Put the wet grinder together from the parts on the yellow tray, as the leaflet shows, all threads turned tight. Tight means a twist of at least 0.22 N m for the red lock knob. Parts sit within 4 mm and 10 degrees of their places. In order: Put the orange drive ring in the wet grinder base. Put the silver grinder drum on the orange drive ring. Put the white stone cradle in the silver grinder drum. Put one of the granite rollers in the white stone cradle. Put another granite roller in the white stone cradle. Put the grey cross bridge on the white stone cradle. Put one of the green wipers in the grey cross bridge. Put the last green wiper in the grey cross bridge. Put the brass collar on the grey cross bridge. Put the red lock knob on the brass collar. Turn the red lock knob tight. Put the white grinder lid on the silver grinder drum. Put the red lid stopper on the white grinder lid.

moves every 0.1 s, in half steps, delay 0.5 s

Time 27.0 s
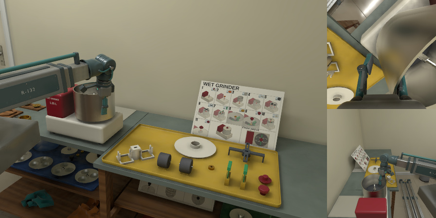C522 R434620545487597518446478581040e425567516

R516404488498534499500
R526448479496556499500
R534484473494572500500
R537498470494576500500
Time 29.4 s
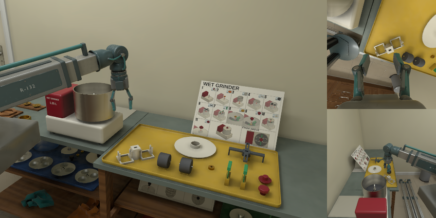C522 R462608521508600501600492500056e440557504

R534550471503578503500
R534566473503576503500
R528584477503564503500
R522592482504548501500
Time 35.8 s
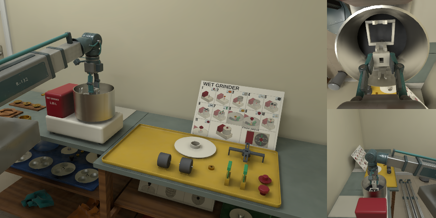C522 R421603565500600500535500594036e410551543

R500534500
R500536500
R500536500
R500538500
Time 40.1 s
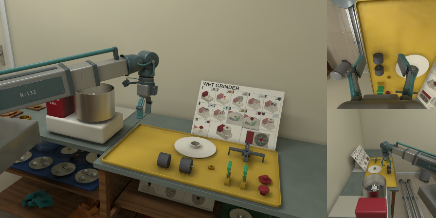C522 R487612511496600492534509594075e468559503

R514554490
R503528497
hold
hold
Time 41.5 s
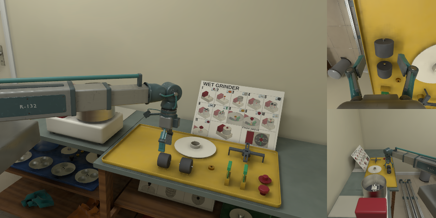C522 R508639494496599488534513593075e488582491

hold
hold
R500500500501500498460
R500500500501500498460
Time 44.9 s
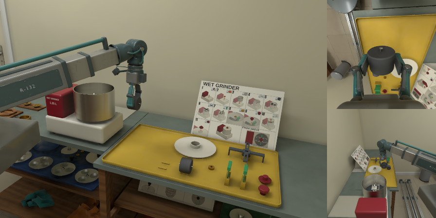C522 R469598529499600494534506594059e449546518

R402532585504500499500
R422576568504500499500
R451604541
R480608519
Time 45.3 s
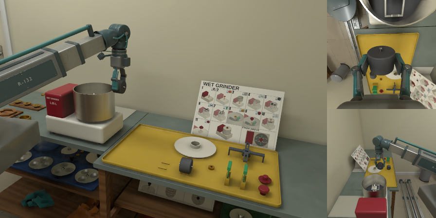C522 R450587545499600497534503594059e433537530

R494588505
R500560500
R500530500
hold
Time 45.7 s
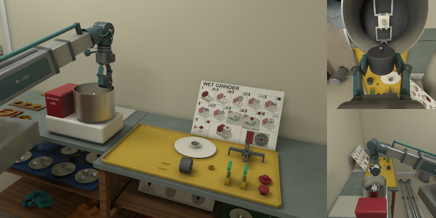C522 R433593559500600499534501594059e420545540

hold
hold
R500504500
R500512500503502499500
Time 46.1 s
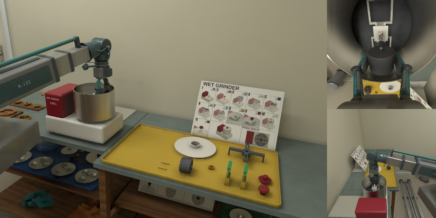C522 R432608561500600500534500594059e419556540

R500518500
R500522500
R500528500
R500538500
R500542500
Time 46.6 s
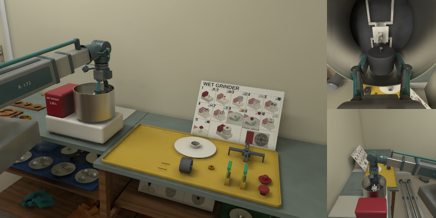C522 R432610561500600500534500594059e419557540

R501542498
R500532500
R501524498
R500512500
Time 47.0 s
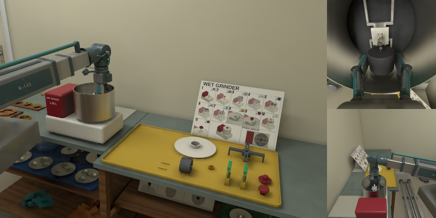C522 R432614561501600501535499594059e419561539

hold
hold
R500500500500500500516
hold
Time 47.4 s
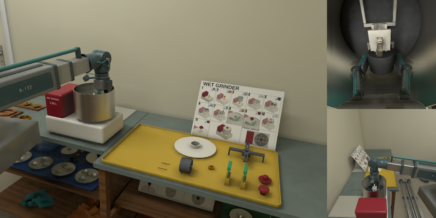C522 R432622561501600501535499594059e419567539

hold
hold
hold
hold
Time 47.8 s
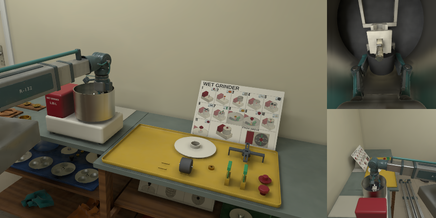C522 R432623561501600501535499594059e419568539

hold
hold
R500488500
R500470500
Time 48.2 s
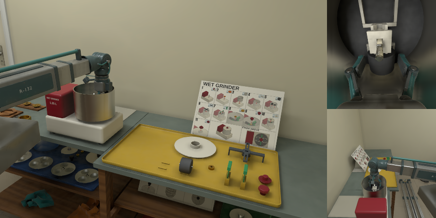C522 R432623561501600501535499594075e419568539

R500438500
R500410500
R506384494
R519374485497500501500
R552396460
R587434435496500501500
R612474415495500503500
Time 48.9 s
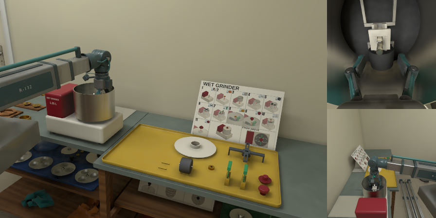C522 R432618561501600501535499594075e419564539

R620500410
R623516408495498503500
R621524408
R623530408494500500500
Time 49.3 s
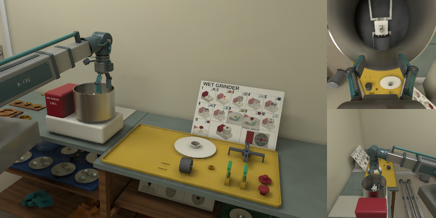C522 R437596557500600500535500594075e426544535

R620534410494500500500
R620538410494500500500
R620540410
R620542412496500501500
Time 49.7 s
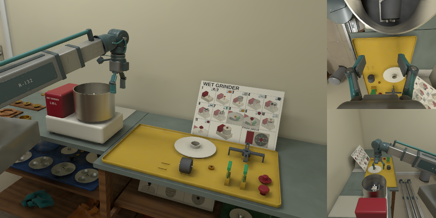C522 R458596541499600498535503594075e445545523

R618544411496500501500
R617546413494500500500
R618548411494500500500
R615550412
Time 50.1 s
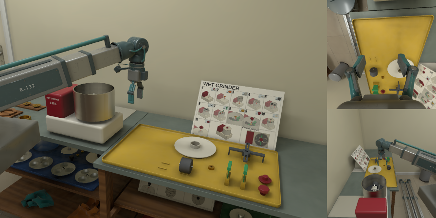C522 R480602525498600495534506594075e464551511

R615556414496500501500
R609566419496500501500
R601578425
R582588440496500499500
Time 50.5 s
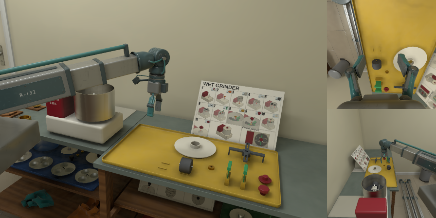C522 R498609511497600493534508594075e478555503

R558590455
R531574476
R514554490
R503530499
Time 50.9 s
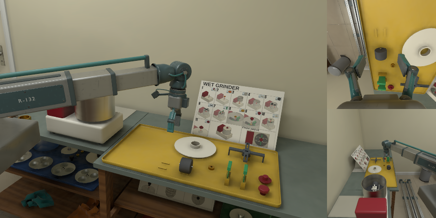C522 R521620494495599490534511593075e502567489

R500512500
hold
hold
hold
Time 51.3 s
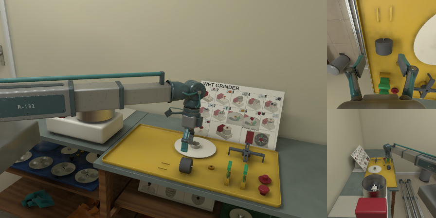C522 R530635486496599488534512593075e509579485

R500514500499500502500
R500532500
R500558500
R500574500
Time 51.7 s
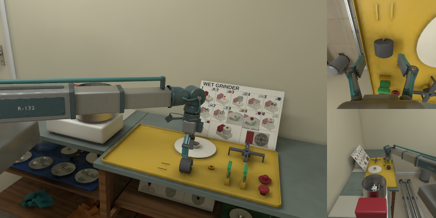C522 R530637486496599488534512593075e509580485

R500570500
R500554500
R500530500
hold
hold
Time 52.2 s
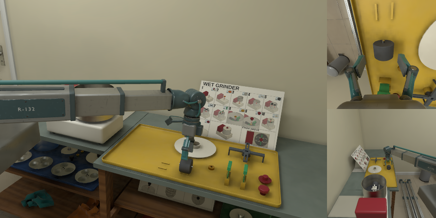C522 R530644486495599488534513593075e510588485

R500500500500500500460
R500500500500500500460
R500500500500500500460
R500500500500500500460
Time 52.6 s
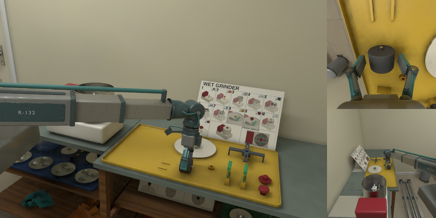C522 R530653486495599488534513593075e510594485

R500500500500500500460
R500500500500500500490
R500500500500500500490
R500500500500500500490
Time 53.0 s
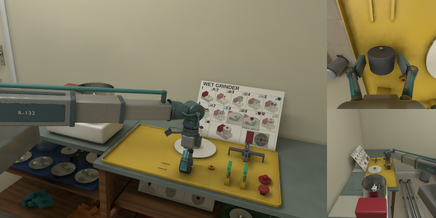C522 R530653486495599488534513593066e510594485

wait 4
R500486500
R499470502
R492438504
R482412511
R458392527
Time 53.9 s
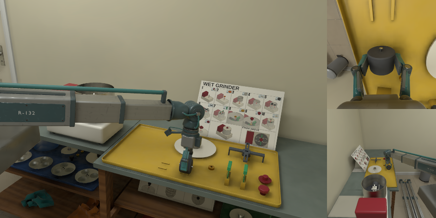C522 R530653486495599488534513593059e510594485

R434386544503500499500
R412394561
R399408569503500499500
R391422573503500499500
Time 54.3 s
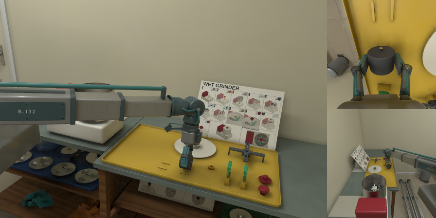C522 R529644487495599488534513593059e508586486

R386428576504500499500
R386432578
R384432577504500499500
R386434578
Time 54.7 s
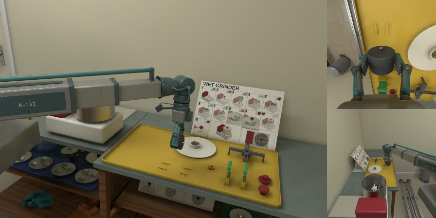C522 R516626496496599489534511593059e495570493

R383434579504500499500
R383436579
R383438579504500501500
R383440579504500501500
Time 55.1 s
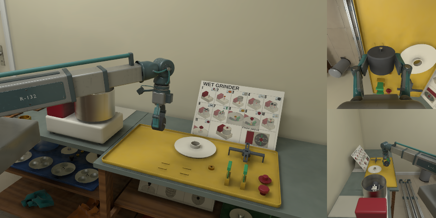C522 R496614510497600491534509593059e476560503

R383442581504500499500
R380446582504500499500
R380448582504500499500
R378454582
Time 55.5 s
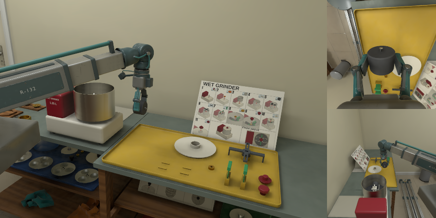C522 R475602524498600493534507594059e457550513

R378458583504500499500
R377464585
R375470585504500499500
R375484585504500501500
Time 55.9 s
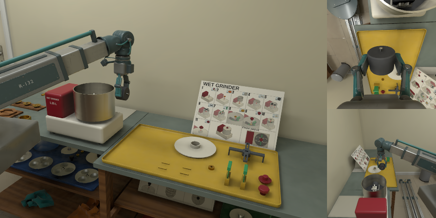C522 R454593538499600495534505594059e438542523

R378502583504500499500
R391540575504500499500
R412576561
R446604538
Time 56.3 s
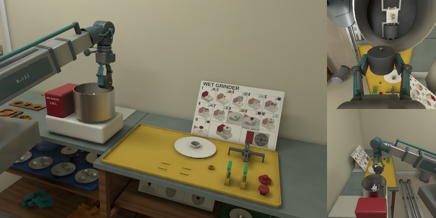C522 R435586551500600497534503594059e424538532

R476606518
R494586505
R500558500502500501500
R502530501
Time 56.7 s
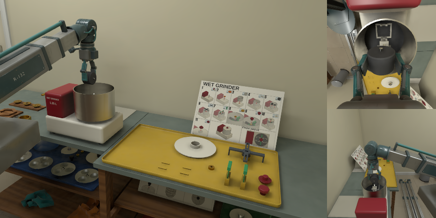C522 R412591566501600499534501594059e402541545

hold
hold
hold
R500504500
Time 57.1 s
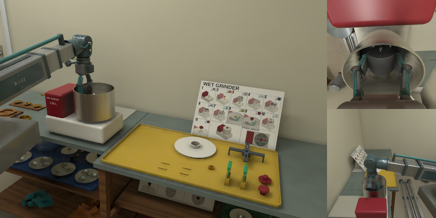C522 R409607569500600500535500594059e399555546

R501512498
R501518498
R500522500
R500528500
R500536500
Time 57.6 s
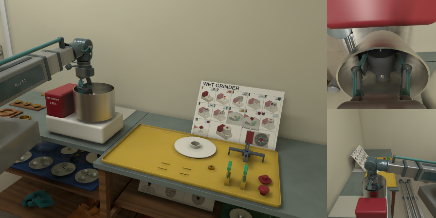C522 R409609569500600500535500594059e400556546

R500542500
R500542500
R500534500
R500524500
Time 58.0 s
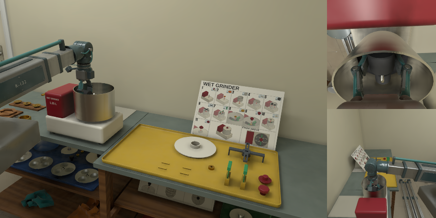C522 R409613569500600500535500594059e400559546

hold
hold
hold
R500500500500500500516
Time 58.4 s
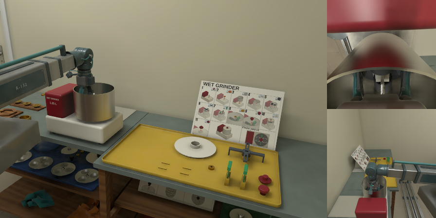C522 R409621569500600500535500594059e400566546

hold
hold
hold
hold
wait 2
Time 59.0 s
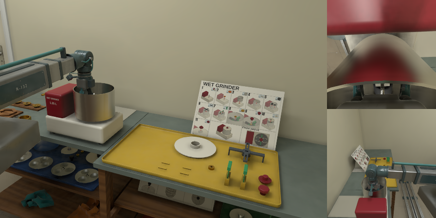C522 R409623569500600500535500594059e400568546

hold
R500488500
R500472500
R500440500
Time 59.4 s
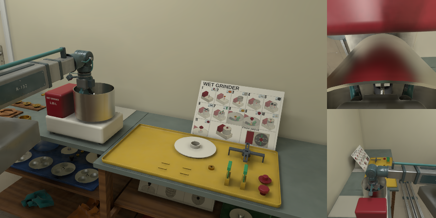C522 R409623569500600500535500594075e400568546

R503412499
R509384497
R525374493499500502463
R562396484
R603430473
R633468464500500500500
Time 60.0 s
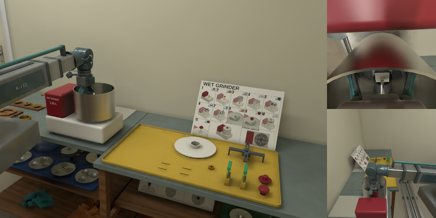C522 R409616569500600500535500594075e400560546

R645492459
R647506458
R647512460
R648514460
